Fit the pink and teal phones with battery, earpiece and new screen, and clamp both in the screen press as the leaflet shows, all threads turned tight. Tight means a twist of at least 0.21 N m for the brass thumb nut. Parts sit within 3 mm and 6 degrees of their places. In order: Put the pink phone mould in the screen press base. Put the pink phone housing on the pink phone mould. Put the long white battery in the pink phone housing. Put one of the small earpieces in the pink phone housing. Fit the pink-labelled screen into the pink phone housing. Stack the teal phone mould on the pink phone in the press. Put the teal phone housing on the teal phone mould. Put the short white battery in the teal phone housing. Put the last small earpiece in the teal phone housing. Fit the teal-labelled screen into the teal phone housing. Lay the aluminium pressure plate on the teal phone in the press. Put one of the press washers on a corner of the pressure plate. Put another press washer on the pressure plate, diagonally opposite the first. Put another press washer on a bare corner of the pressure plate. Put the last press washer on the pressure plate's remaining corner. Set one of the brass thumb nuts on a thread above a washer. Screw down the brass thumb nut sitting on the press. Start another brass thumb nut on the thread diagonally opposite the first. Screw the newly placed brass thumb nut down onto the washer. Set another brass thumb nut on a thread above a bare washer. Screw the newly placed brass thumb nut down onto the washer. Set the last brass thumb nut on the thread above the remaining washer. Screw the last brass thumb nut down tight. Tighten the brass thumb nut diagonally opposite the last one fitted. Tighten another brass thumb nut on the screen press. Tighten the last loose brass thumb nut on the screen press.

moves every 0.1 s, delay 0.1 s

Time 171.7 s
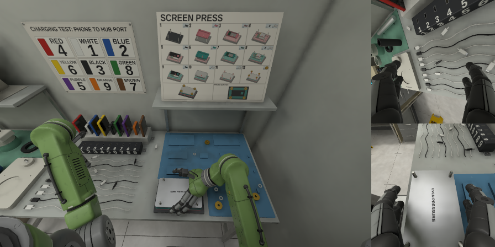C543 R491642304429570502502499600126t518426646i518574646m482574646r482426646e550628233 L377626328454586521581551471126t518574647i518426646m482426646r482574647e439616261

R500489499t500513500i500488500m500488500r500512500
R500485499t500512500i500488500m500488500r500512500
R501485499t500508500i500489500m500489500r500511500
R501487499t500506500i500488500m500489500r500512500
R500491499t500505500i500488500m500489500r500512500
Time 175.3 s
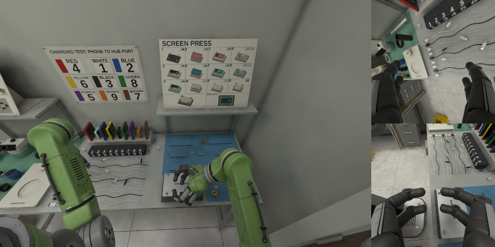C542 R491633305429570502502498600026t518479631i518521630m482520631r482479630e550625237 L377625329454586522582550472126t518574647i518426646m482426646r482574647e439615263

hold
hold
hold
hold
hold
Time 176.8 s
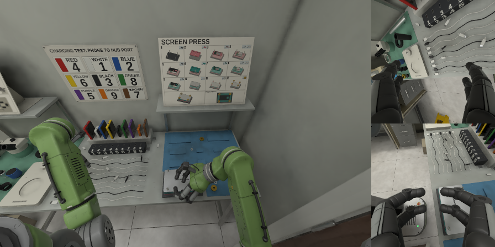C543 R494633307433573509513499599026t518479631i518521630m482520631r482479630e550624235 L377625328454586521582550471126t518574647i518426646m482426646r482574647e439615261

R531522526496529487500
R532526528495531487500
R531527529494532487500
R531528530492532488500
R530528529491532488500e495502520
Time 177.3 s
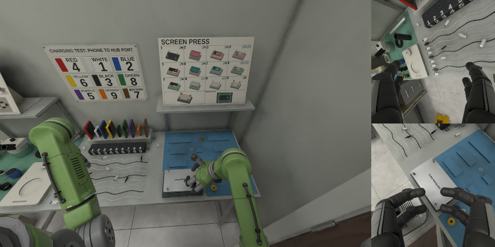C543 R510646322461588529561501579026t518479631i518521631m482521631r482479630e549625238 L377625328454586521581550471126t518574647i518426646m482426646r482574647e439615261

R530529529490532490500e494502524
R530530527489532491500e494501527
R530530526489532493500
R529531524489531494500
R526530519490527496500
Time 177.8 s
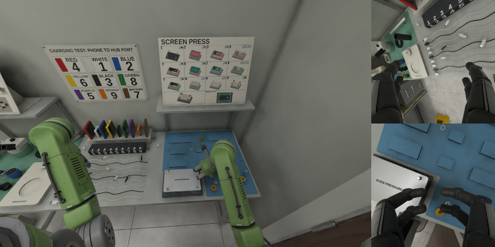C543 R527663337491597523594501533026t518479631i518521631m482520631r482479630e546625252 L377625328454586521581550471126t518574647i518426646m482426646r482574647e439615261

R521527514493522498500
R513520508496514499500
R506512503499507499500
R502506500
R501503499
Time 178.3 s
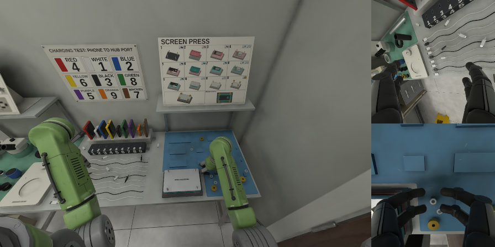C543 R534674342499599514600500506026t518479631i518521631m482520631r482479630e546625258 L377625328454586521581550471126t518574647i518426646m482426646r482574647e439615260

R500501499500500500500
hold
hold
hold
hold
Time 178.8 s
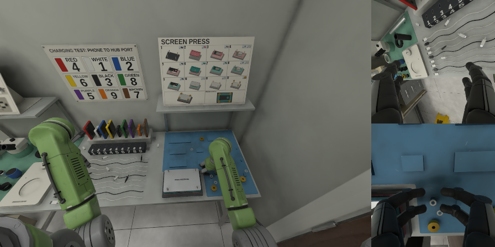C543 R534674342499599514600500506026t518479631i518521631m482520631r482479630e546625258 L377625328454586521581550471126t518574647i518426646m482426646r482574647e439615260

R500502499
R500504499
R500507499
R500508499
R500507499
R500504499
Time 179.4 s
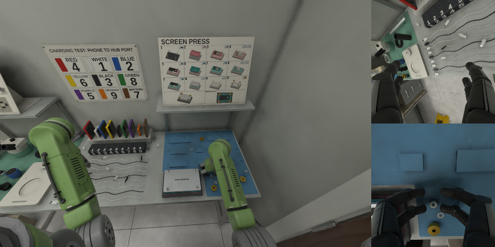C543 R534677342499599514600500506026t518479631i518521631m482520631r482479630e546626258 L377625328454586521581550471126t518574647i518426646m482426646r482574647e439615260

R501502499
hold
hold
hold
Rt500507500i500495500m500495500r500505500
Ri500490500r500510500
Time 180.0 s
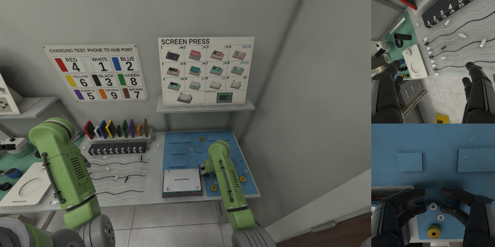C543 R534678342499599514600500506024t518480631i518520631m482520631r482480630e546627258 L377625328454586521581550471126t518574647i518426646m482426646r482574647e439615260

Ri500495500m500495500r500505500
Rt500503500i500495500m500495500r500505500
Rt500502500i500497500m500495500r500503500
Rt500502500
Rt500499499i500499499m500499499r500501499
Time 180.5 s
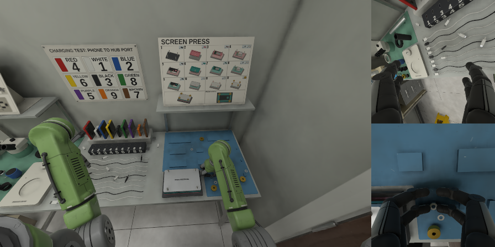C543 R534678342499599514600500506008t518487631i518512631m482513631r482487631e546627258 L377625328454586521581550471126t518574647i518426646m482426646r482574647e439615260

Rt500501498i500497497m500496497r500504497
Ri500496497m500495497r500505497
hold
Ri500498500
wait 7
R500498499
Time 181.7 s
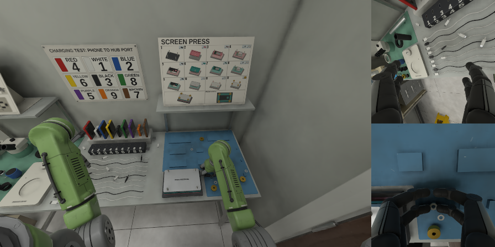C543 R534678342499599514600500506004t518488629i518508628m482513631r482487630e546627258 L377625328454586521581550471126t518574647i518426646m482426646r482574647e439615260

R500496499
R500493499
R500489499
R495483496500498500500
R489478493500495500500
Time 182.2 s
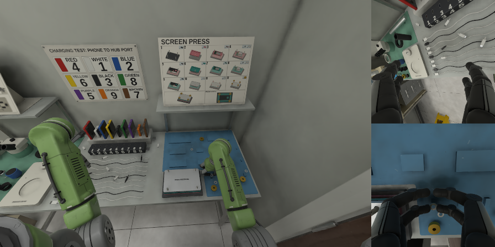C543 R533674342499599514600500507004t518488629i518508628m482513631r482487630e546625258 L377625328454586521581550471126t518574647i518426646m482426646r482574647e439615260

R479471488500491500500
R470467483500488500500
R463467480500485501500
R459471479500484501500e492490496
R455477479500483500500e491493499
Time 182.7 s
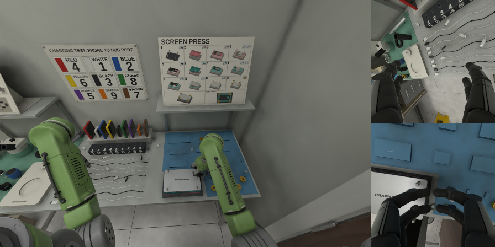C543 R517658333496599515596500529004t518488629i518508628m482513631r482487630e543619255 L377625328454586521581550471126t518574647i518426646m482426646r482574647e439615261

R452483480500482500500e489496502
R450489480500481501500e488497502
R449495480499481501500e486498503
R448501481499481501500e484499505
R449506482499480500500e482502507 Le500500501
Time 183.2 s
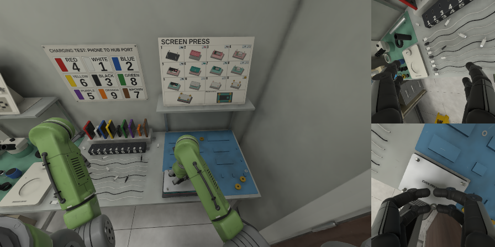C543 R490653323492599513581499559004t518488629i518508628m482513631r482487630e537618256 L377625328454586521581550471126t518574647i518426646m482426646r482574647e439615261

R456510485499482500500
R465512488499485500500
R479512492499490501500
R491510496
R499505499500499501500
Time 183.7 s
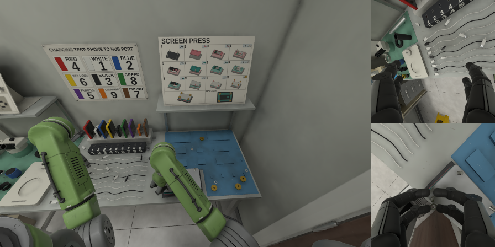C543 R475659318490599509566500575004t518488629i518508628m482513631r482487630e531619258 L377625328454586521582550471126t518574647i518426646m482426646r482574647e439614261

R501502499
hold
hold
hold
R500502499
R500503499
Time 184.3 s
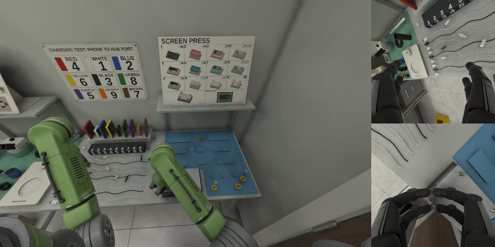C543 R474660318490599509566500576004t518488629i518508628m482513631r482487630e531619258 L377625328454586521582550471126t518574647i518426646m482426646r482574647e439614261

R501504499
R501504499
hold
hold
hold
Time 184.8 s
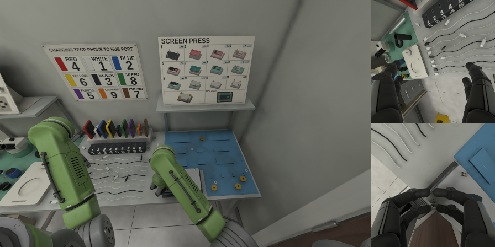C543 R474661318490599509566500576004t518488629i518508628m482513631r482487630e531620258 L377625328454586521582550471126t518574647i518426646m482426646r482574647e439614261

R501500499501499500500
hold
R501501498
R501502499
R501503499
R500504499
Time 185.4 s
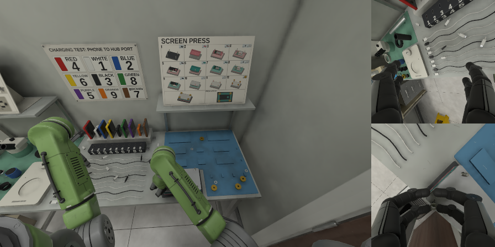C543 R474662318490599509565499576004t518488629i518508628m482513631r482487630e531621257 L377625328454586521582550471126t518574647i518426646m482426646r482574647e439614261

R500506499
R501507499
R501507499
R501507499
R501504499
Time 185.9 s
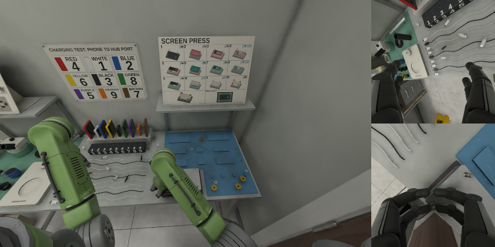C543 R474666318490599509565500576004t518488629i518508628m482513631r482487630e532623257 L377625328454586521582550471126t518574647i518426646m482426646r482574647e439614261

hold
hold
Rt500499500i500501500m500496498r500504498
Rt500496501i500506501m500500499r500499499
Rt500492502i500511502m500506500r500494500
Rt500492501i500512502m500508500r500492500
